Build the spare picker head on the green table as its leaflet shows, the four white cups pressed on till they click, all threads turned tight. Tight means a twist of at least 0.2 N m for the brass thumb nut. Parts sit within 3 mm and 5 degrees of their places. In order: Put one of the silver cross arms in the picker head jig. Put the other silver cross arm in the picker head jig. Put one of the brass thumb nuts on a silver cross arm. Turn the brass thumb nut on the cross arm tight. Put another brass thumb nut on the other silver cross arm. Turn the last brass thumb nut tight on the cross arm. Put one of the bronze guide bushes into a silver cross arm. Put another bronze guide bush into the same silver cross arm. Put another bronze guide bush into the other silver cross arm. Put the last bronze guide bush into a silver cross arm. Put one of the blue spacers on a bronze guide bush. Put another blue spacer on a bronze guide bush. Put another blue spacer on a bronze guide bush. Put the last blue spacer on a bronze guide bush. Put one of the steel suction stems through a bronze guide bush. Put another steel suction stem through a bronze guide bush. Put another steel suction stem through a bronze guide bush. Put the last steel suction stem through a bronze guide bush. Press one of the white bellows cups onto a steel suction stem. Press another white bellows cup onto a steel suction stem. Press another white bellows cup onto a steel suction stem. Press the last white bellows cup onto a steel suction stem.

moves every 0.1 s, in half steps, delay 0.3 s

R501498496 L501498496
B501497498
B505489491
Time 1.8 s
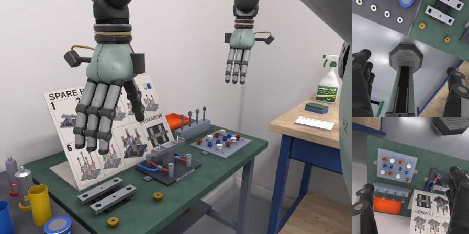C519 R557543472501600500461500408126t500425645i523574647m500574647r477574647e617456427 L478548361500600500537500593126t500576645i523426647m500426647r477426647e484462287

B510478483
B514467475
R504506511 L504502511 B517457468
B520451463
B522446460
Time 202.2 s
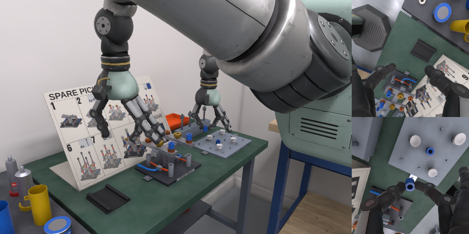C519 R531592482499600500598501482012t500484644i523585642m500514646r477587641e594490507 L472564390500600500403500525050t500535645i523401633m500467647r477404635e471473318

R426474444
R425478446
R426484444
R422488441
R424494443500500500500
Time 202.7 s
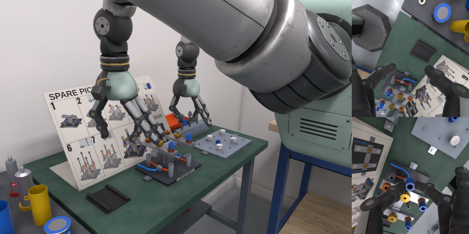C519 R511582468500600500598500482012t500484644i523581644m500514646r477585643e575484494 L471564390500600500403500525050t500535645i523401633m500467647r477404635e471473318

R431500449
R442506455
R461512470
R477514483
R491508494
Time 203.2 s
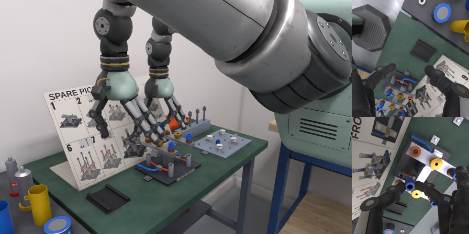C519 R489580453501600500598499482012t500484644i523581644m500514646r477584643e556486477 L471564390500600500403500525050t500535645i523401633m500467647r477404635e471473318

hold
hold
hold
hold
hold
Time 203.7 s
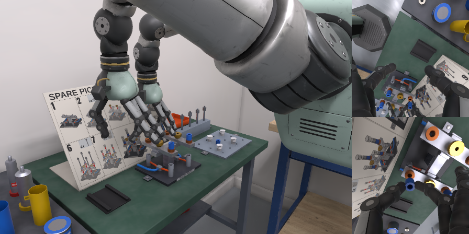C519 R483583448500600500598500482012t500484644i523581644m500514646r477584643e550489471 L471564390500600500403500525050t500535645i523401633m500467647r477404635e471473318

R506498501
hold
hold
hold
R502500502
R501504504499500496500
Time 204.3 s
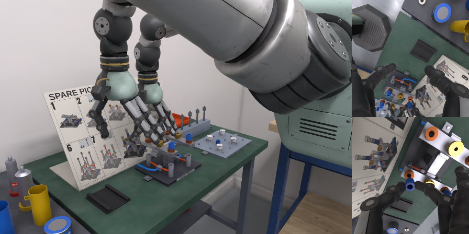C519 R483583448500600500598500482012t500484644i523581644m500514646r477584643e550488471 L471564390500600500403500525050t500535645i523401633m500467647r477404635e471473318

R501508504497500493500
R502510502
R504510501498500498500
R504508503500500498500
R504508503
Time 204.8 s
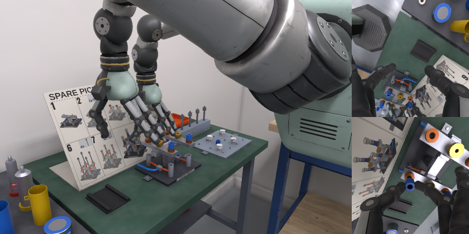C519 R483584449503600499598497482012t500484644i523581644m500514646r477584643e549489470 L471564390500600500403500525050t500535645i523401633m500467647r477404635e471473318

R502508500
R502506498
R504504499
R504504499
hold
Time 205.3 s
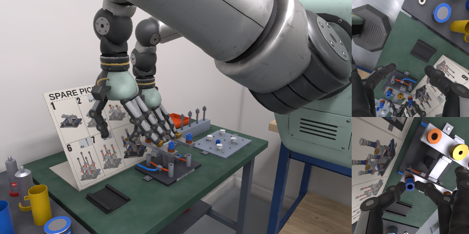C519 R482587449504600499598495482012t500484644i523581644m500514646r477584643e548491469 L471564390500600500403500525050t500535645i523401633m500467647r477404635e471473318

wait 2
Rt500504499m500493498r500502499
Rt500501500m500499500r500501500
Rt500499500m500501500
hold
R504498501t500499500m500501500r500499500
R504494501t500499500r500499501
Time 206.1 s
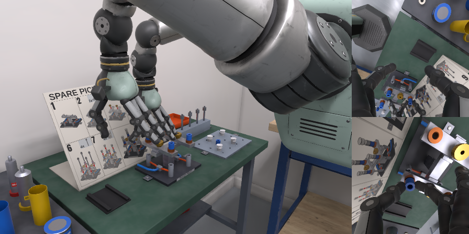C519 R482588449504600499598496482013t500483645i523581644m500514647r477585643e548492469 L471564390500600500403500525050t500535645i523401633m500467647r477404635e471473318

R504482501t500495500i500504498m500506500r500504498
R507472504500506500500t500491500i500511493m500509500r500511493e503480495
R524464513500522500500t500490500i500512493m500510500r500509494e518464510
R541462527500538500500t500493500i500511493r500511491e534466534
R565472542502552500500i500510492e551472558
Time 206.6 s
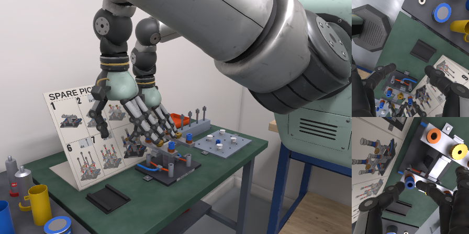C519 R483585449505600499598495482021t500480645i523583643m500518647r477587641e548491469 L471564390500600500403500525050t500535645i523401633m500467647r477404635e471473318

R581488553502560500500r500507494e565478571
R586500559500564502500e570494576
R586508557500566500500i500503497r500506495
R586512557502566500500i500504497r500506495
R586516557502566500500r500504496e575516562
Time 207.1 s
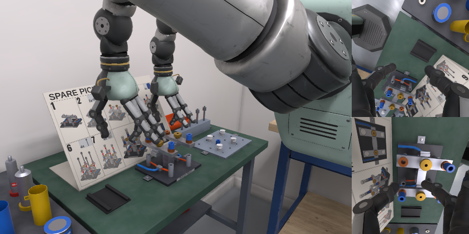C519 R495579458504600499584496446037t500472645i523596635m500527647r477596635e560482481 L471564390500600500403500525050t500535645i523401633m500467647r477404635e471473318

R585522554502564500500i500505496r500503497e574502548
R585524554500564500500i500504496e575504542
R583528554500566500500i500504496e575520542
R582534556502566500500e577530540
R579540553502564500500i500502498e574536536
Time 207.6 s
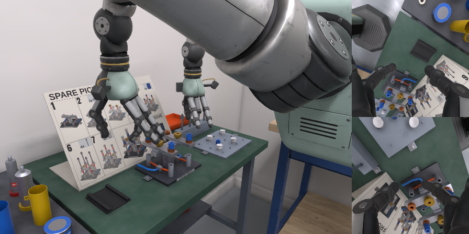C519 R518583473501600499537498407038t500472645i523599633m500527647r477601630e582484499 L471564390500600500403500525050t500535645i523401633m500467647r477404635e471473318

R576546548502564500500e569538531
R567550542502560500500e560540525
R552552533500554500500e543540517
R531542519500538500500i500505495e522538511
R516532510502526500500e511534508
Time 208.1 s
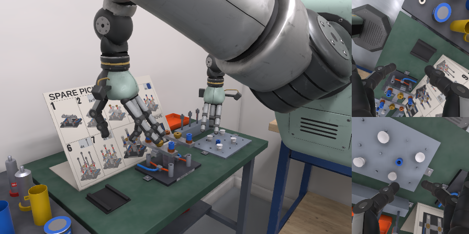C519 R540594488500600499476499403038t500472645i523598633m500527647r477603629e604492510 L472564390500600500403500525050t500535645i523401633m500467647r477404635e471473318

R505516503502512500500e498516502
hold
R501498496500500500500
hold
R502502498t500502500m500497500
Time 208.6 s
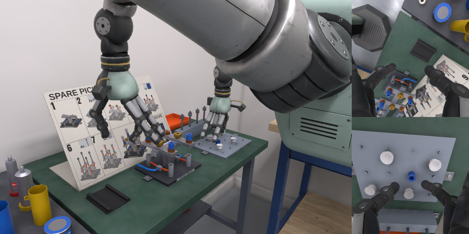C519 R548604493500600500446500416038t500472645i523598633m500527647r477603629e611500513 L472564390500600500403500525050t500535645i523401633m500467647r477404635e471473318

R500516498t500505500m500494500
R499530496t500508500m500491500
R499534496t500511500m500489499
R500530498t500510500m500494499
R502518498t500505500m500494500
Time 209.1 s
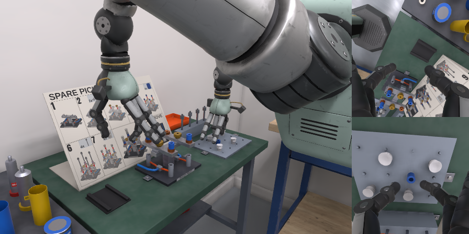C519 R548607493500600500446500416031t500474645i523598633m500523647r477603629e610501513 L472564390500600500403500525050t500535645i523401633m500467647r477404635e471473318

Rt500501500m500499500
Rt500502499i500504497m500494498r500498501
Rt500506498i500501499m500490496r500494505
Rt500508497i500497503m500488495r500494505
Ri500494505r500494505
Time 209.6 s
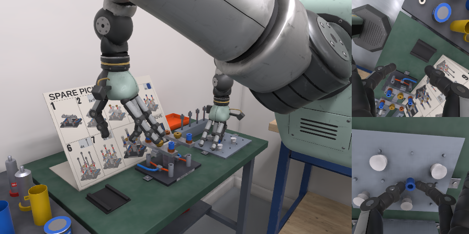C519 R547612492500600500446500416015t500482645i523598633m500515647r477602629e608505513 L472564390500600500403500525050t500535645i523401633m500467647r477404635e471473318

R502486498t500508497i500494505m500488496r500494505
R502472498i500493505r500493505
R498460498r500493504
R495450495500502500500m500488495r500493504
R482436488500504500500i500497502r500493504
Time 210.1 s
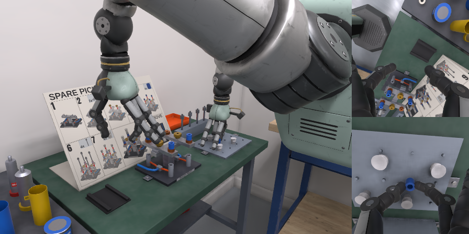C519 R547610492500600500446500416012t500483645i523594637m500514646r477594636e609504513 L472564390500600500403500525050t500535645i523401633m500467647r477404635e471473318

R465426481500504500500i500496502r500493504e472458488
R447430471500504500500r500493504e451452482
R434438464500506498500i500497502r500494503e432444472
R427448458500506498500i500496502e420450463
R421456457500506500500e422466463
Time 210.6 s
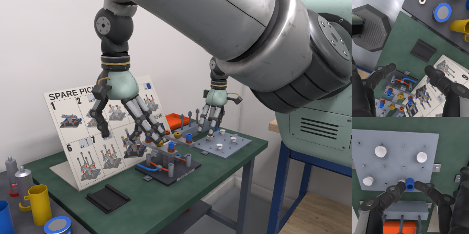C519 R542594489499600500444500417012t500483645i523586641m500513646r477583642e608497512 L472564390500600500403500525050t500535645i523401633m500467647r477404635e471473318

R419468457i500499501e422484463
R419474457500506500500i500498501e420492461
R419482455500506500500i500499500e420484451
R417488454500504502500i500502499e420478441
R425494460500504502500i500500499e429492447
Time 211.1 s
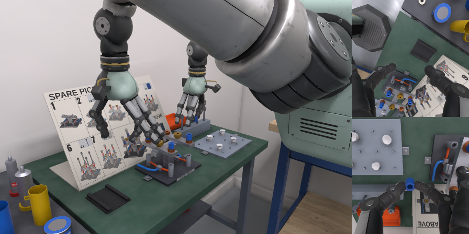C519 R520583479500600500440501420012t500483645i523584643m500513646r477579645e588486503 L471564390500600500403500525050t500535645i523401633m500467647r477404635e471473318

R434500464500504502500e438506455
R458508475500504502500i500499500
R476510487i500497501
R491508496
R500502500
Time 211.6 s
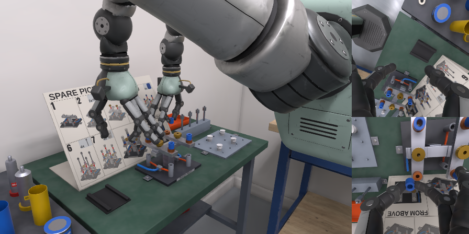C519 R499581467500600500436500423012t500483645i523581644m500513646r477579645e568483489 L471564390500600500403500525050t500535645i523401633m500467647r477404635e471473318

hold
hold
hold
R502502498
R503506496498500502500
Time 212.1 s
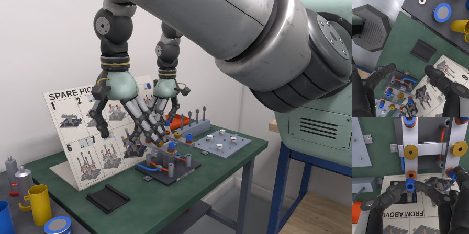C519 R497583467500600500436500424012t500483645i523579645m500513646r477579645e564485487 L472564390500600500403500525050t500535645i523401633m500467647r477404635e471473318

R505510495
R505510497
R504510499500500502500
R504510499
R504508499
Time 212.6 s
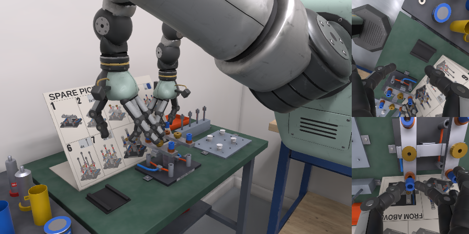C519 R497584466499600499436499423012t500483645i523579645m500513646r477579645e565486487 L471564390500600500403500525050t500535645i523401633m500467647r477404635e471473318

R504506501
R502504500
R502504500
hold
hold
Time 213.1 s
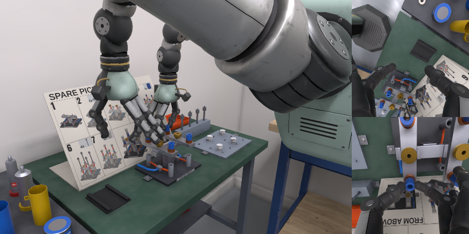C519 R497587466498600499436498423012t500483645i523579645m500513646r477579645e564487488 L471564390500600500403500525050t500535645i523401633m500467647r477404635e471473318

hold
Rt500504499m500493498
Rt500501500m500499500
Rt500499500m500501500
hold
Rt500499499m500500499
R504494499t500499500m500501500
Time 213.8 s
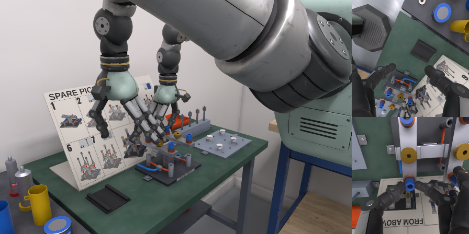C519 R497588466498600499436498423013t500483645i523579645m500514647r477579645e564488488 L471564390500600500403500525050t500535645i523401633m500467647r477404635e470473318

R504482501t500495500m500504500
R505470505500494500500t500491500i500511494m500509500r500512494
R513462525500476500500i500517490m500509500r500514492
R521462549500458500500i500516490r500516490
R529472575502442500500i500513491r500512491
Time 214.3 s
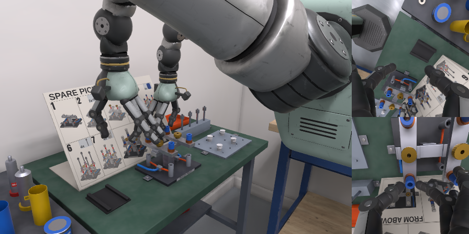C519 R497585466498600499436498423020t500480645i523579644m500518647r477579645e565487488 L471564390500600500403500525050t500535645i523401633m500467647r477404635e470473318

R538486596502434498500r500510492e538472514
R538498602502432498500i500506495m500501500r500507495
R537506599502430500500e530498521
R534512591502434500500e525516526
R530516582502442498500e519528526
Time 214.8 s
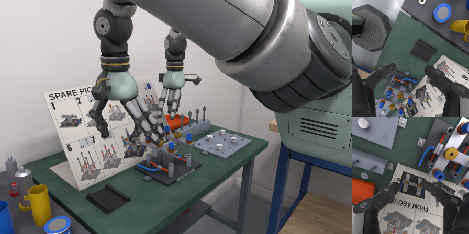C519 R503579481499600499472499404035t500473645i523599632m500525647r477598633e573480491 L472564390500600500403500525050t500535645i523401633m500467647r477404635e471473318

R523518558502458498500e510526518
R515518534500472500500i500501500e503522513
R507510514500486500500e499514506
R504500503502496500500e496508501
Re494504499
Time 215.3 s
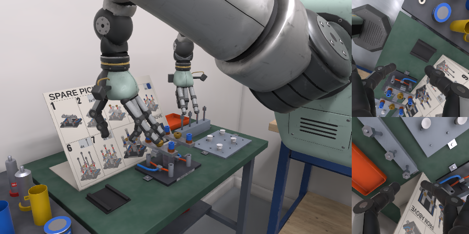C519 R511582504500600500528500404035t500473645i523602629m500526647r477602630e581483498 L472564390500600500403500525050t500535645i523401633m500467647r477404635e471473318

hold
R502502498t500501500m500498500
R504516501t500505500m500495500
R504530503t500508500m500491500
R504534503500502500500t500511500m500489500
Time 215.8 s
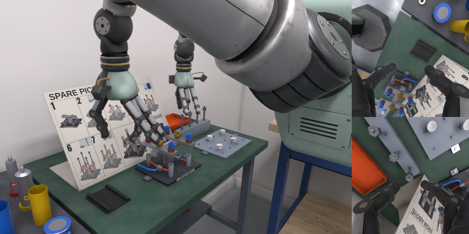C519 R511584506500600500534500406035t500473645i523603629m500526647r477602630e581484499 L472564390500600500403500525050t500535645i523401633m500467647r477404635e471473318

R502532500m500492500
R502518498t500503499i500499501m500494498r500499501
Rt500500501i500500499m500499500r500500499
Rt500501500i500499500m500497499
Rt500506498i500498502m500492497r500498502
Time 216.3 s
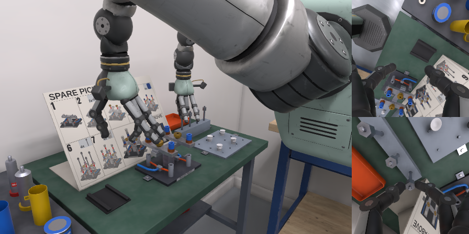C519 R511592507500600500533500406014t500483645i523603629m500515647r477602630e580488500 L471564390500600500403500525050t500535645i523401633m500467647r477404635e471473318

Rt500510496i500496504m500485494r500496503
R502496498t500511496i500494505m500485494r500494505
R502482498i500494505r500494505
R502466498i500494505r500494505
R504452499i500493505r500493505
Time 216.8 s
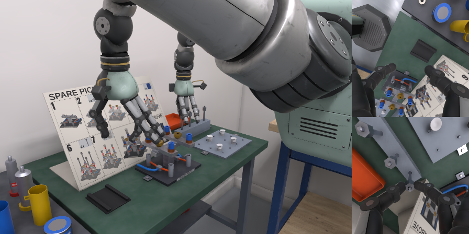C519 R511592507500600500533500406011t500484644i523600632m500512646r477599632e580489500 L472564390500600500403500525050t500535645i523401633m500467647r477404635e471473318

R504444501r500493504
R502442500i500495503r500493504
R499440496i500495503r500493504
R494430480i500494503m500485494r500493504e495462476
R485426462i500494503r500493504e488458469
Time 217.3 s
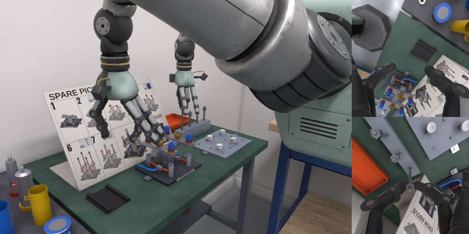C519 R512581507500600500533500406010t500484644i523590639m500512646r477589639e582484499 L472564390500600500403500525050t500535645i523401633m500467647r477404635e471473318

R472432437
R462448417i500495502r500496502
R458462408
R457472403i500496502e452474445
R457478403e451474441
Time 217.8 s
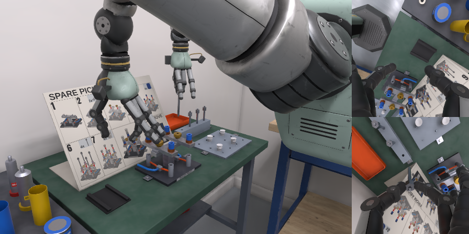C519 R506563497500600500533500406010t500484644i523583643m500512646r477580644e581474493 L472564390500600500403500525050t500535645i523401633m500467647r477404635e471473318

R457482403e450490445
R457488401e448502446
R459492404500498500500e448506444
R459498410e450510445
R464506419e458512448
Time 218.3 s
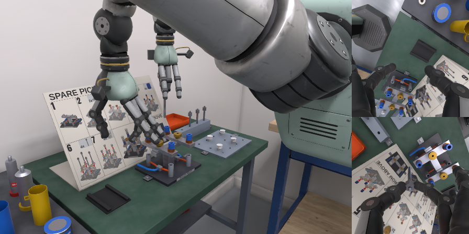C519 R493557470500600500533500406010t500484644i523578645m500512646r477578645e569468479 L471564390500600500403500525050t500535645i523401633m500467647r477404635e471473318

R475512442
R486514467
R497508487498500502500
R503500496
hold
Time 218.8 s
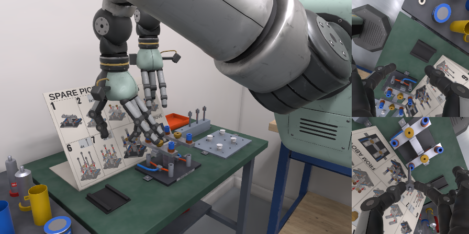C519 R483558449501600501534500406010t500484644i523578645m500512646r477578645e557470465 L471564389500600500403500525050t500535645i523401633m500467647r477404635e471473318

hold
hold
R502502500
R503506505498500502500
R503508505496500501500
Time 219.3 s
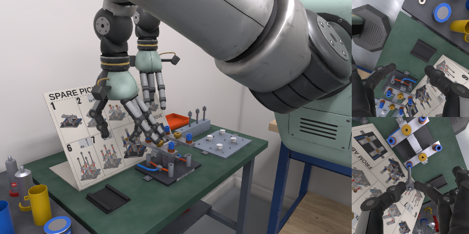C519 R483559448500600500534500406010t500484644i523578645m500512646r477578645e556471465 L472564390500600500403500525050t500535645i523401633m500467647r477404635e471473318

R504506503
R504506503498500500500
R504506501
R502506498
R502508498
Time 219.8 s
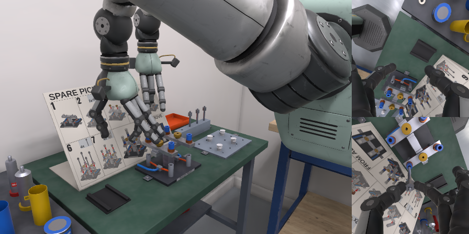C519 R483561449500600498534498406010t500484644i523578645m500512646r477578645e556473466 L471564390500600500403500525050t500535645i523401633m500467647r477404635e471473318

R504510501
R504510501
R504510501
R504510501
R504510501
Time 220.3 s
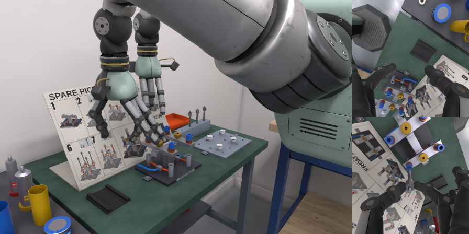C519 R483563449500600497534497406010t500484644i523578645m500512646r477578645e555474467 L471564390500600500403500525050t500535645i523401633m500467647r477404635e471473318

R502508498
R502508498
R504508501
R504506501
hold
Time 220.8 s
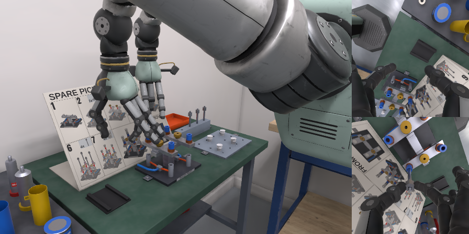C519 R483567449500600497534497406010t500484644i523578645m500512646r477578645e555476468 L471564390500600500403500525050t500535645i523401633m500467647r477404635e471473318

hold
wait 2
R504510499
R504522499
R504528501
R504530501
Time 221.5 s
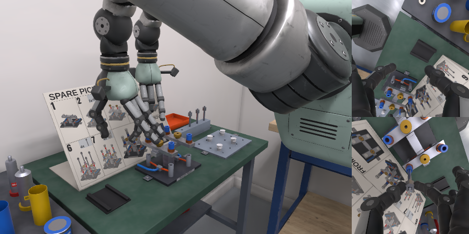C519 R483568449500600497534497406010t500484644i523578645m500512646r477578645e554477468 L471564390500600500403500525050t500535645i523401633m500467647r477404635e471473318

R504534501
R504532501
R504526501
R502522498
R502516498
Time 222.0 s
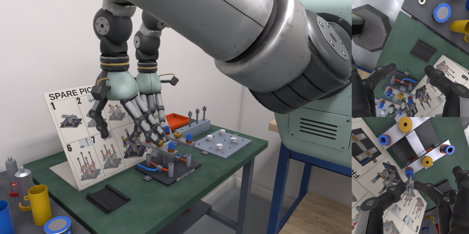C519 R483576449500600497534497406010t500484644i523578645m500512646r477578645e553481470 L471564390500600500403500525050t500535645i523401633m500467647r477404635e471473318

R504514501
R504512501
R504512501
hold
hold
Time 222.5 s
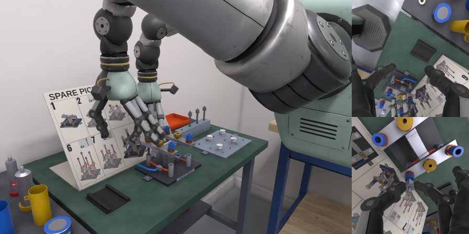C519 R483582449500600497534497406010t500484644i523578645m500512646r477578645e551485470 L471564390500600500403500525050t500535645i523401633m500467647r477404635e471473318

hold
Rt500504499m500492497
Rt500501500m500499500
Rt500499500m500501500
hold
Rt500499499m500500499
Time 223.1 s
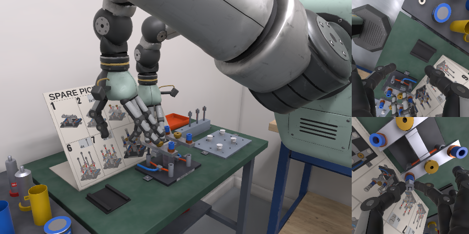C519 R483584449500600497534498406010t500484644i523578645m500512646r477578645e551486471 L471564390500600500403500525050t500535645i523401633m500467647r477404635e471473318

R504494501t500499500m500501500
R504482501t500495500i500502499m500505500r500502499
R505470503t500491500i500513493m500510500r500513493
R516460522t500491500i500516491m500510500r500516490
R528456544i500518488r500516489e530468523
R541464570i500513491r500513491e543470538
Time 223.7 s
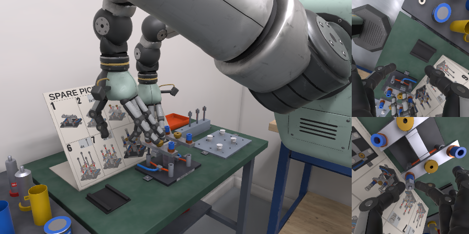C519 R483583449500600497534497406015t500482644i523578645m500515646r477578645e552485471 L471564390500600500403500525050t500535645i523401633m500467647r477404635e471473318

R552478586500500500500i500509493r500508494
R556488597502500500500r500505496
R556494595i500502498
R554500593r500502498
R552504592i500501499
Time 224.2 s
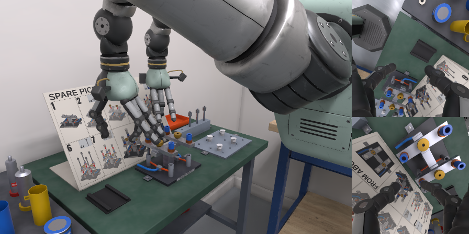C519 R489574460500600497534498406035t500473645i523599632m500525646r477599632e562478479 L472564390500600500403500525050t500535645i523401633m500467647r477404635e471473318

R554508595502500498500e544498534
R554510595e543498529
R554514593502500500500e543508531
R552518592e541528539
R550524584502500500500e534534535
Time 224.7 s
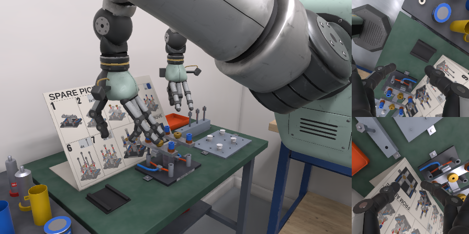C519 R505574489500600498534499406035t500473645i523602629m500526646r477602629e576477492 L471564390500600500403500525050t500535645i523401633m500467647r477404635e471473318

R542528572
R529526549
R519522528
R509514508
R504504501e495512503
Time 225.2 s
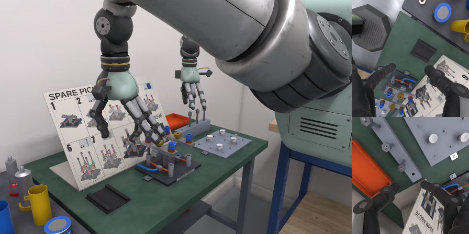C519 R517580511500600499534499406035t500473645i523602629m500526646r477602629e588482501 L472564390500600500403500525050t500535645i523401633m500467647r477404635e471473318

hold
hold
hold
hold
hold
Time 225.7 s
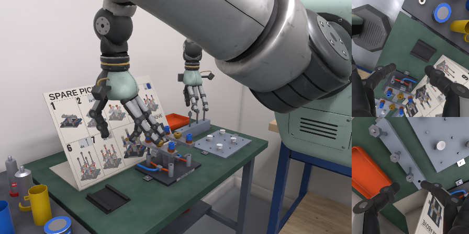C519 R520584516500600500534500406035t500473645i523602629m500526646r477602629e589485503 L472564390500600500403500525050t500535645i523401633m500467647r477404635e471473318

R500498498
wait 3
R504514499t500503500m500497500
R504532499500502500500t500506500m500493500
R504538499t500509500m500490500
R502532500502502500500t500511500m500489500e493528507
